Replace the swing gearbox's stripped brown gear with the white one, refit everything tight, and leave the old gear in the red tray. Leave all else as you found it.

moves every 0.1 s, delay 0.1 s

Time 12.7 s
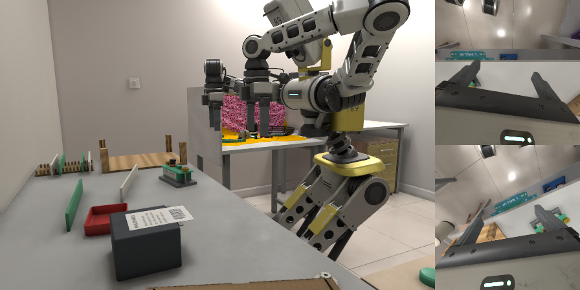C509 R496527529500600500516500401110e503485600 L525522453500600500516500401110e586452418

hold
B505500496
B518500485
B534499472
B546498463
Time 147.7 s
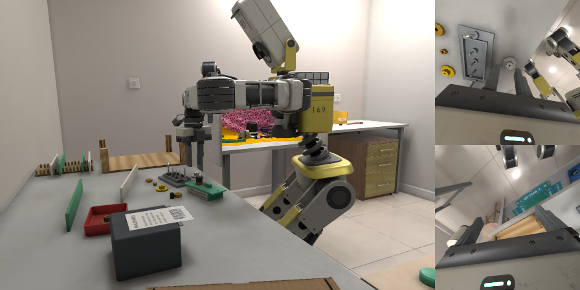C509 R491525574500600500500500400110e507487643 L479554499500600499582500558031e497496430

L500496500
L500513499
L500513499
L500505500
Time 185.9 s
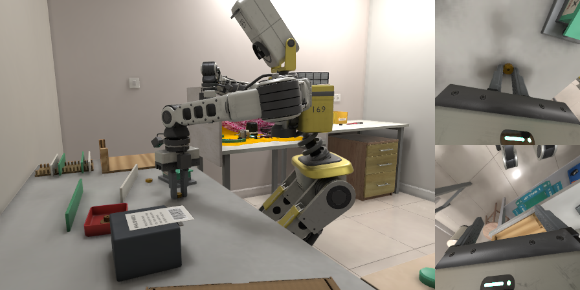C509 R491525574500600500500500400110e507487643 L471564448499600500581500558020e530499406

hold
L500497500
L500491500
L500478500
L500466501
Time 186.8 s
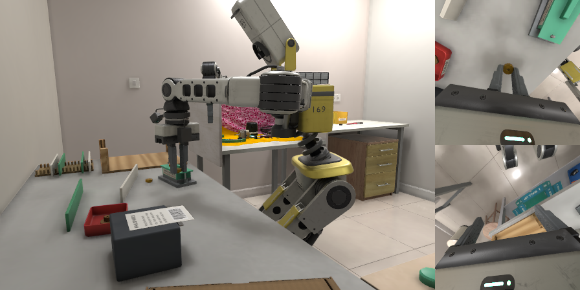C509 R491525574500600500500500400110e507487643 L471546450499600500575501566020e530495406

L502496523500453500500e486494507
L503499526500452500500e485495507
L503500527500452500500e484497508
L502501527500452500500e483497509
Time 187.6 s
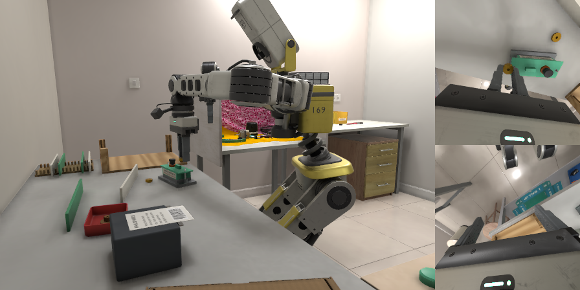C509 R491525574500600500500500400110e507487643 L473544472500600499448501585020e516492414

L502500513500477500500
L501500504500492500500
L500500500
hold
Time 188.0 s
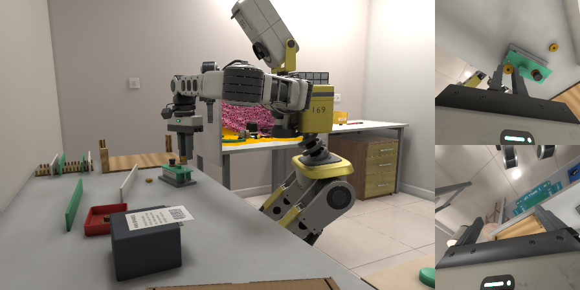C509 R491525574500600500500500400110e507487643 L474544477500600500426500567020e512491416

L500501500
L500506500500499500500
L500512501500498500500
L500515501
L500515500
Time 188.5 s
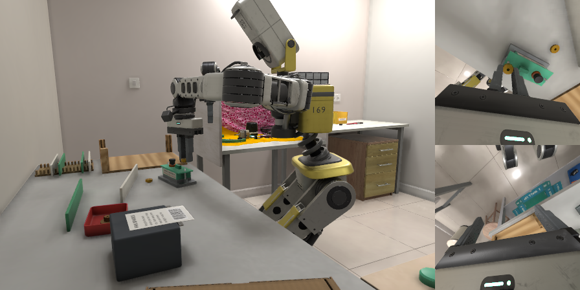C509 R491525574500600500500500400110e507487643 L474547477500600500425500566020e512492416

L500512500
L500509500
hold
L500501500
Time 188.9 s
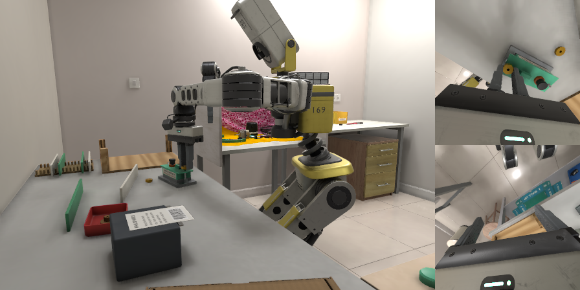C509 R491525574500600500500500400110e507487643 L474552477500600500425500566020e512494416

hold
hold
L501501499500523500500
L501501498500546500500
L501501498500556500500e502497499
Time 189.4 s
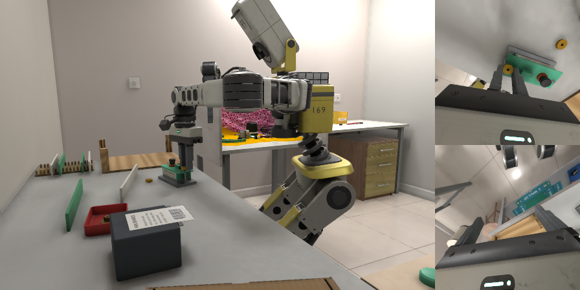C509 R491525574500600500500500400110e507487643 L474552477500600500441500581020e512495416

L501501498500557500500
L500501498500557500500
L499501498500556500500
L499501498500556500500
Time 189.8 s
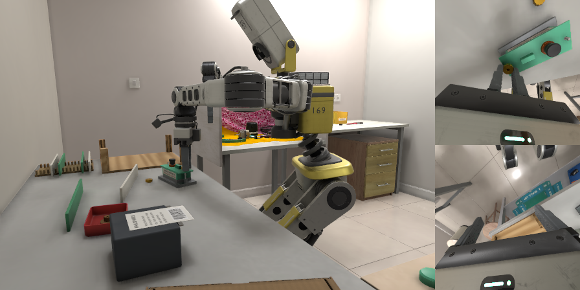C509 R491525574500600500500500400110e507488643 L474552476500600500521500598020e513494415

L498501498500557500500
L498501499500557500500e500498500
L498501500500556500500
L497501500500557500500
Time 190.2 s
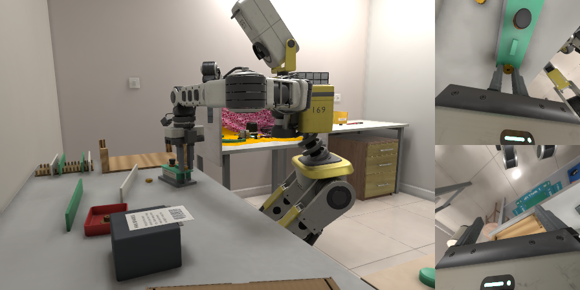C509 R491525574500600500500500400110e507487643 L473552475500600500586500550020e513495415

L497501501500557500500
L497501501500557500500
L498501502500557500500e498497502
L498501502500556500500
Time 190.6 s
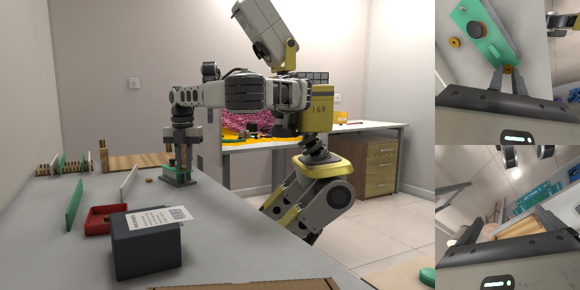C509 R491525574500600500500500400110e507487643 L472552475500600500595500469020e513495415

L498501503500555500500
L499501503500546500500
L499501502500534500500
L500501502500519500500
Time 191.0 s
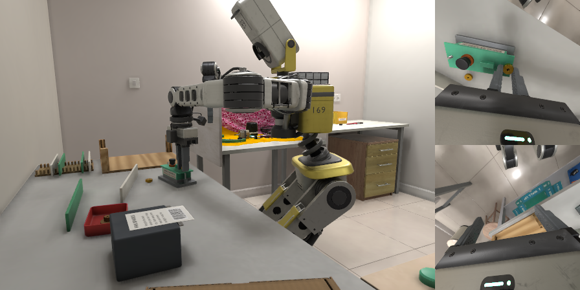C509 R491525574500600500500500400110e507487643 L471552475500600500551500414020e512495416

L500501501500507500500
hold
hold
L501500500500477500510
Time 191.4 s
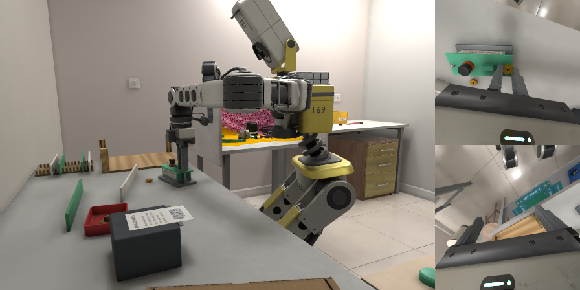C509 R491525574500600500500500400110e507487643 L471552476500600500541500409020e512495416

L501499499500454500509
L502499498500445500500e502496499
L502500498500444500500
L502500499500444500500
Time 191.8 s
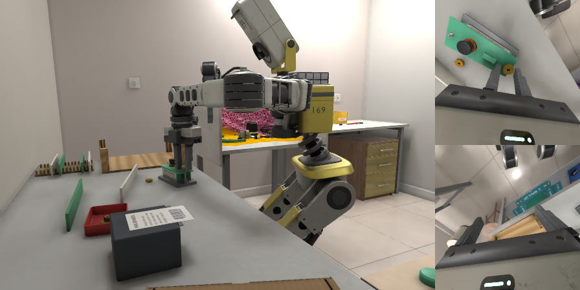C509 R491525574500600500500500400110e507487643 L472552475500600500588500452029e512495416

L503500500500444500500
L503500500500444500500
L502500500500444500500
L502500501500444500500e501497499
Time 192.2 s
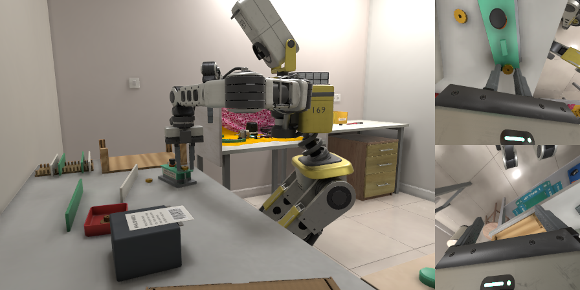C509 R491525574500600500500500400110e507487643 L473552475500600500594500533029e513495415

L502500502500444500500
L502500502500444500500
L501500502500445500500
L501500502500445500500
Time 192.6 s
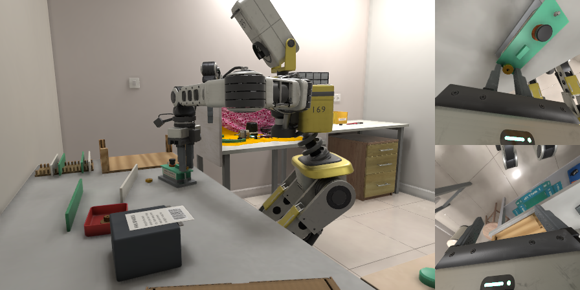C509 R491525574500600500500500400110e507487643 L474552476500600500538500592029e513495415

L500500503500444500500e497497503
L499500503500444500500
L499500502500446500500
L499500502500455500500
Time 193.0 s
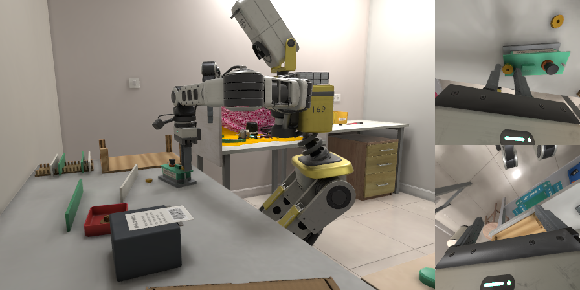C509 R491525574500600500500500400110e507487643 L474552477500600500458500591029e512494416

L499500501500470500471
L500500500500504500500
L501500498500538500500
L501500498500553500500e501497500
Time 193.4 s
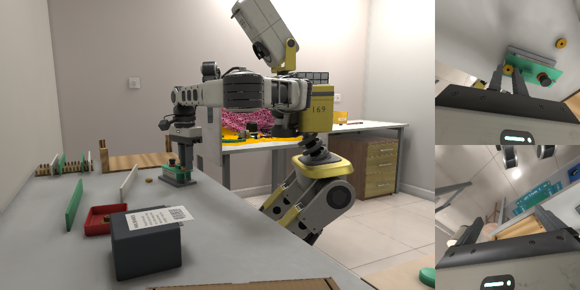C509 R491525574500600500500500400110e507487643 L474552477500600500442500581021e512495416

L501500498500556500500
L500500497500556500500
L500500497500556500500
L499500498500556500500
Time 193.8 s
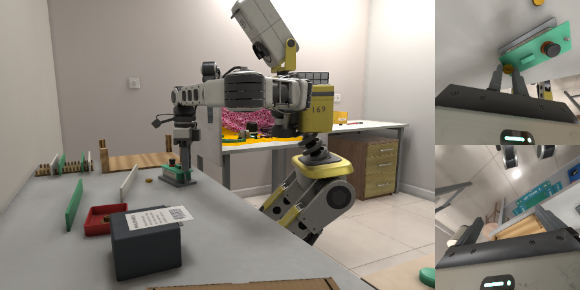C509 R491525574500600500500500400110e507487643 L474552476500600500521500598021e513494415

L499500498500556500500e502498498
L498500498500556500500
L498500499500556500500
L497500499500556500500
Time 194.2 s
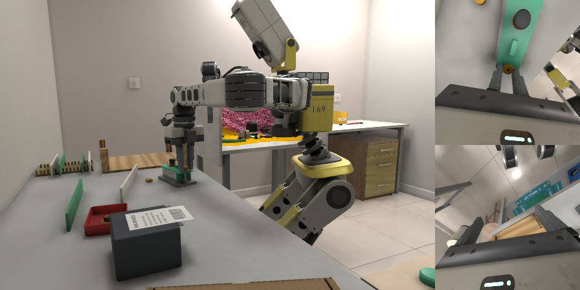C509 R491525574500600500500500400110e507487643 L473552475500600500587500550021e513494415

L497500500500556500500
L497500500500556500500e499498501
L497500501500556500500
L498500501500556500500
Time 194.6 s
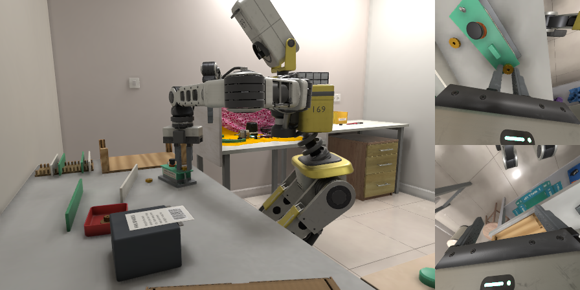C509 R491525574500600500500500400110e507487643 L472552475500600500595500469021e513495415

L498500502500554500500
L498500502500545500500
L499500501500534500500
L499500501500519500500
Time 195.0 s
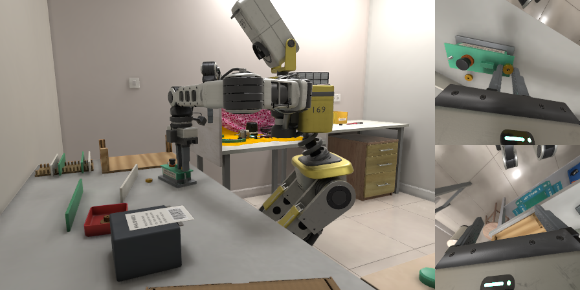C509 R491525574500600500500500400110e507487643 L471552475500600500550500413021e512495416

hold
hold
L500500499500477500510e502496498
L500500498500453500507
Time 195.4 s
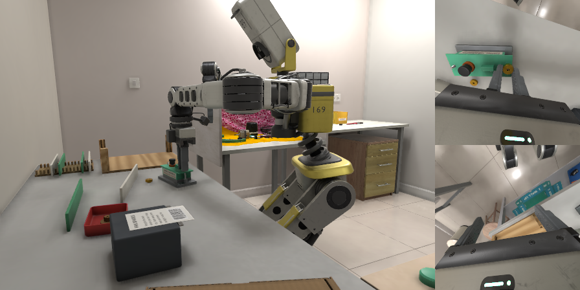C509 R491525574500600500500500400110e507487643 L471552476500600500544500410023e512496416

L501500498500444500500
L502501498500444500500
L503500499500444500500
L503500499500444500500e502497499
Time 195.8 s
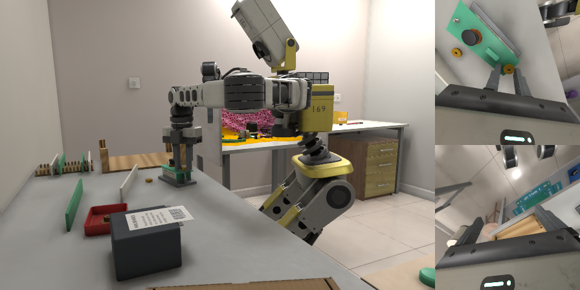C509 R491525574500600500500500400110e507487643 L472552475500600500596500471028e513495415

L503500500500444500500
L503500501500444500500
L502500501500444500500
L502500501500444500500
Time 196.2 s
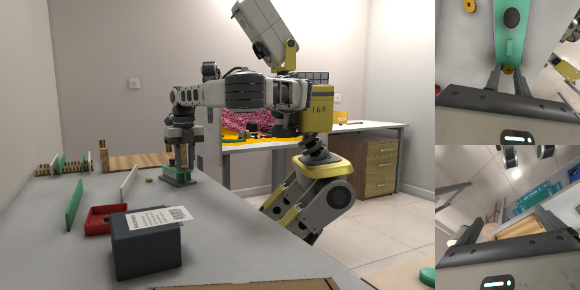C509 R491525574500600500500500400110e507487643 L473552475500600500585500552028e513495415

L502500502500444500500e500497500
L501500502500444500500
L500500503500445500500
L500500503500445500500
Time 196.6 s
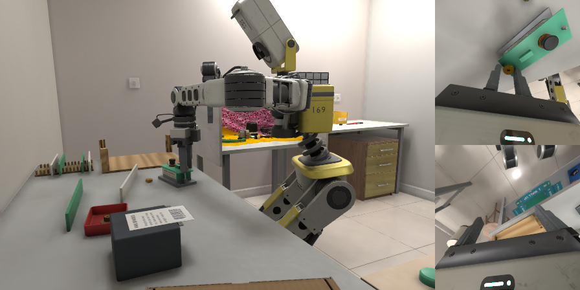C509 R491525574500600500500500400110e507487643 L474552476500600500518500598028e513494415

L500500503500444500500
L499500502500446500500e498496502
L499500502500455500500
L499499501500470500472
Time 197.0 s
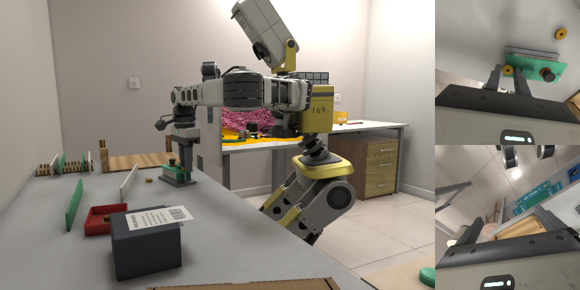C509 R491525574500600500500500400110e507487643 L473552477500600500442500582028e512494416

L500500500500504500500
L501501498500538500500
L501501498500553500500
L501500497500556500500
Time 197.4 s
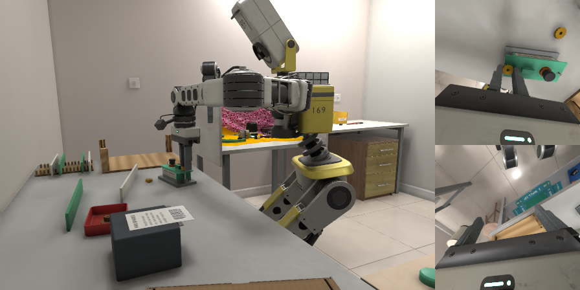C509 R491525574500600500500500400110e507487643 L473552477500600500460500592021e512494416

L500500497500556500500e502498499
L500500497500556500500
L499500497500556500500
L499500497500556500500
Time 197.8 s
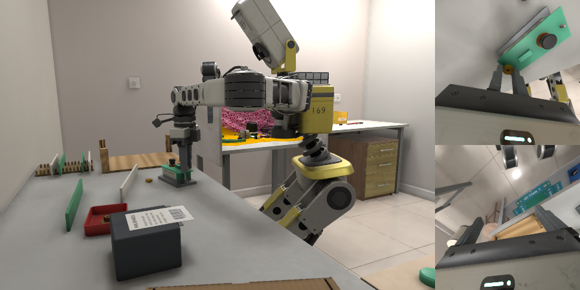C509 R491525574500600500500500400110e507488643 L473552476500600500541500591021e513494415

L498500497500556500500
L498500497500556500500e501498499
L497500498500555500500
L497500499500555500500
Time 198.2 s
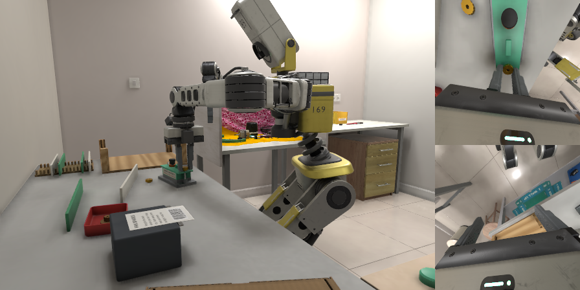C509 R491525574500600500500500400110e507487643 L473552475500600500595500530021e513495415

L497500500500556500500
L497500500500556500500
L497500501500556501500e499499501
L497500501500554501500
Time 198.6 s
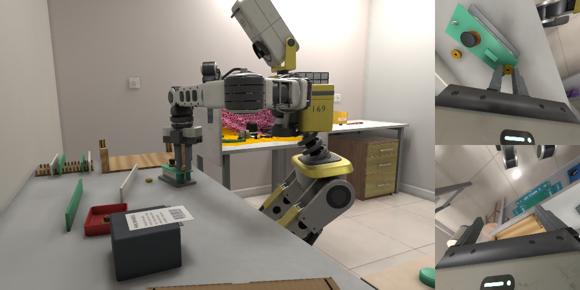C509 R491525574500600500500500400110e507487643 L472552475500600500586500450021e513495415

L498500502500545500500
L498500502500534500500
L499500501500519501500
L499500501
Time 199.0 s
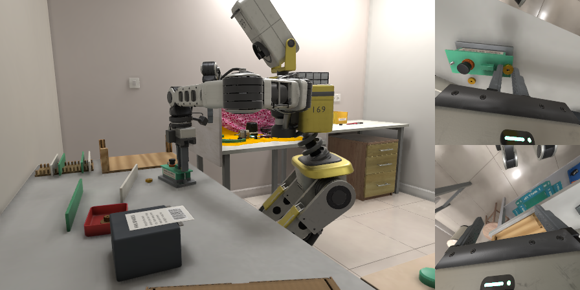C509 R491525574500600500500500400110e507487643 L471552475500600500543500410020e512495416

L499500501500501500500
hold
hold
L500500499500476500510
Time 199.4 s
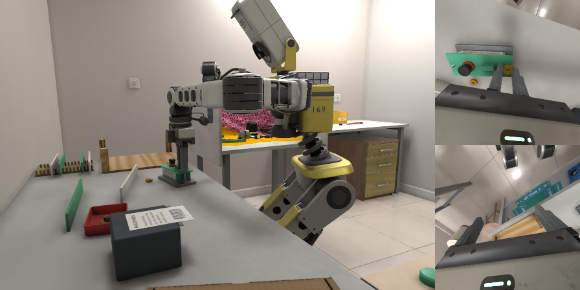C509 R491525574500600500500500400110e507487643 L471552475500600500540500408020e512495416

L500500498500453501508e502497499
L501501498500445501500
L502500499500444500500
L502500499501444500500
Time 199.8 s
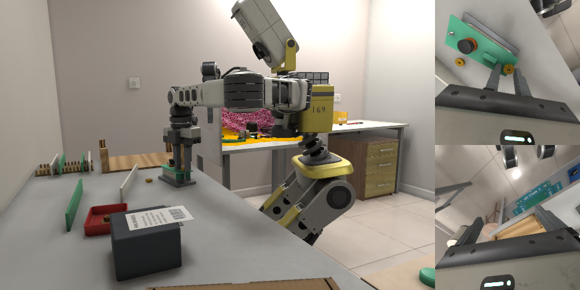C509 R491525574500600500500500400110e507487643 L471552475500600500588500452028e512495416

L503500499500444500500
L503500500500444500500e501496500
L502500501500444500500
L502500501500444500500
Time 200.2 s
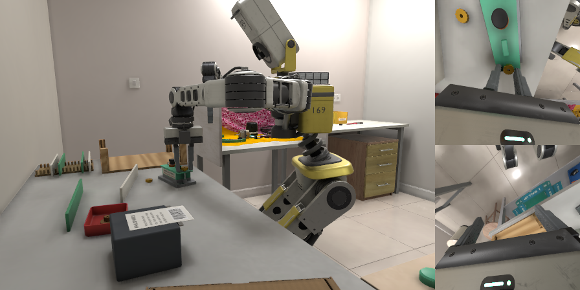C509 R491525574500600500500500400110e507487643 L472552475500600500594500533028e513495415

L503500502500444500500
L502500502500444500500
L501500502500445500500
L501500502500445500500e498498502
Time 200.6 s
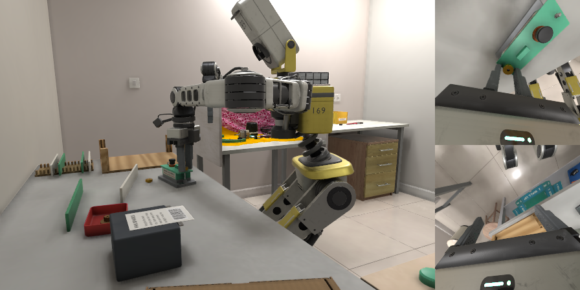C509 R491525574500600500500500400110e507488642 L473552475500600500538500592028e513495415

L500500503500444500500
L499500503500444500500
L499500502500446500500
L499500502500455500500
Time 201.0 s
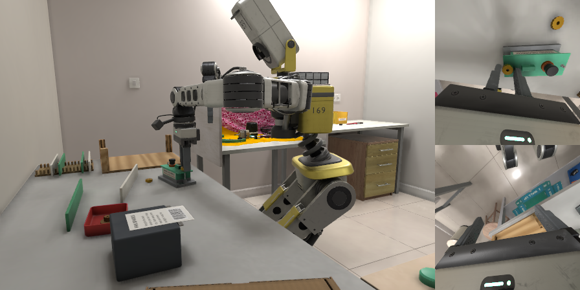C509 R491525574500600500500500400110e507487643 L473552476500600500458500591028e512495416

L499500501500470500472e498497502
L500500500500504500500
L501500499500538500500
L501500498500553500500
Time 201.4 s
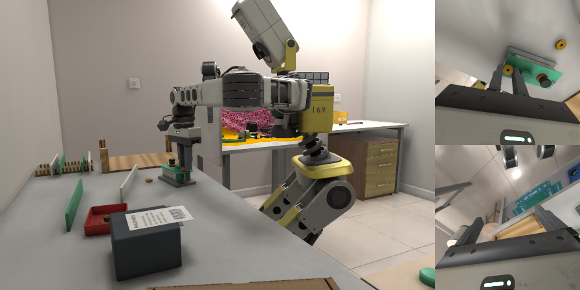C509 R491525574500600500500500400110e507487643 L473552477500600500442501581021e512494416

L501500497500556500500
L500500497500556500500e502498499
L500500497500556500500
L499500497500556500500
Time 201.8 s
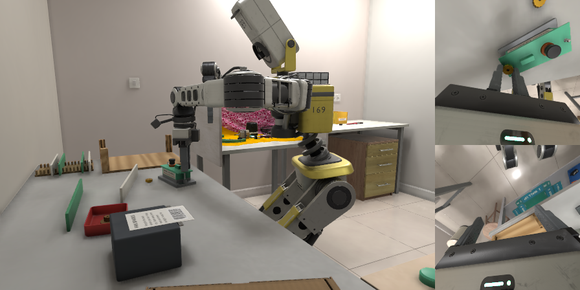C509 R491525574500600500500500400110e507487643 L473552476500600499521501598021e512495416

L498500497500556500500
L498500497500556500500
L498500498500556500500e502498498
L497500498500555500500
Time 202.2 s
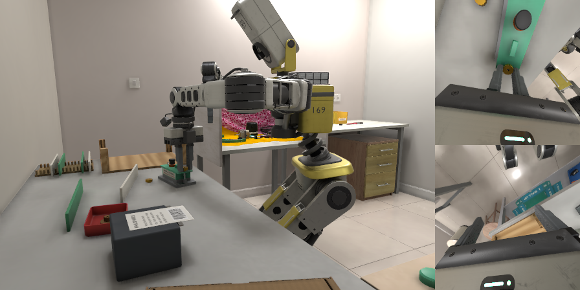C509 R491525574500600500500500400110e507487643 L473552475500600500587500549021e513495415

L497500499500555500500
L497500500500556500500
L497500500500556500500
L497500501500556500500e497498503
